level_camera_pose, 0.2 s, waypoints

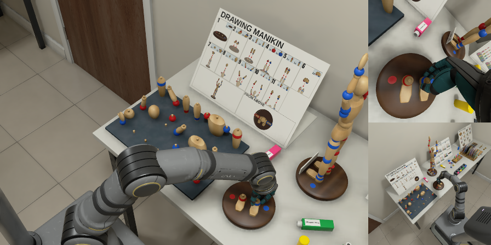R 199 1044 612, -28 95 -15, 80 31 51, 16, tips 13 24 104, 20 52 105, 5 53 105. Base. Camera 1885, -1 76 65, 100 1 0
R550761403472595485580531551016t500500500i500500500m500500500 B500500500

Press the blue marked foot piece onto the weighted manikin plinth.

R550763403472595486580531552001t502519494i498492497m499490496
